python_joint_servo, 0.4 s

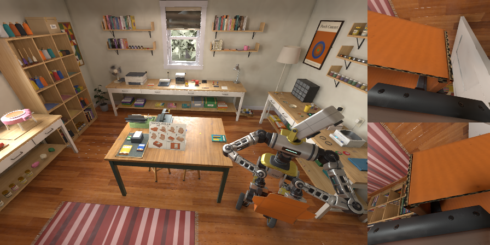R joints 67 44 -85 121 38 -76 69, 462 -115 159, 56 11 -82, -20 98 -1, 9. L joints 58 32 -79 125 30 -104 92, 416 105 159, 55 12 -83, -20 98 1, 9. Torso joints 433. Base. Camera 1223 -243 1234, -70 -44 -56, -53 85 0
right.servo_j([1.173, 0.763, -1.479, 2.118, 0.661, -1.329, 1.209])
right.gripper.move(0.009)
left.servo_j([1.020, 0.566, -1.377, 2.187, 0.523, -1.810, 1.610])
left.gripper.move(0.009)
torso.move(0.433)
base.move(0.000, 0.000, 0.000)

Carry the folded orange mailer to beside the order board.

right.servo_j([1.173, 0.758, -1.481, 2.118, 0.657, -1.334, 1.209])
right.gripper.move(0.000)
left.servo_j([1.020, 0.569, -1.377, 2.191, 0.523, -1.814, 1.610])
left.gripper.move(0.004)
base.move(0.037, 0.000, -0.038)
